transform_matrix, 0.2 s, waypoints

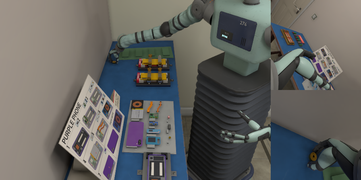R 309 -750 835, 0 1 -100, 38 -92 -1, 33, tips 12 17 105, 20 62 105, 5 62 105. L 419 291 1108, 17 -98 6, -94 -15 29, 81, tips 13 10 103, 18 -89 104, 3 -89 105. Base. Camera 984 622 1688, -42 -69 -59, -83 55 -5
right matrix: 0.924 0.381 -0.001 0.309 0.381 -0.924 0.006 -0.750 0.001 -0.006 -1.000 0.835; gripper: 0.033; thumb: 0.012 0.017 0.105; index: 0.020 0.062 0.105; middle: 0.005 0.062 0.105
left matrix: 0.278 -0.945 0.175 0.419 0.103 -0.151 -0.983 0.291 0.955 0.292 0.055 1.108; gripper: 0.081; thumb: 0.013 0.010 0.103; index: 0.018 -0.089 0.104; middle: 0.003 -0.089 0.105
base: 0.000 0.000 0.000

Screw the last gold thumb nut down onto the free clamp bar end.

right matrix: 0.929 0.370 -0.004 0.309 0.370 -0.929 -0.001 -0.750 -0.004 -0.001 -1.000 0.836; gripper: 0.017; thumb: 0.013 0.023 0.105; index: 0.020 0.052 0.105; middle: 0.005 0.052 0.105
left matrix: 0.277 -0.945 0.174 0.418 0.103 -0.151 -0.983 0.291 0.955 0.291 0.056 1.109
base: 0.000 0.000 0.001
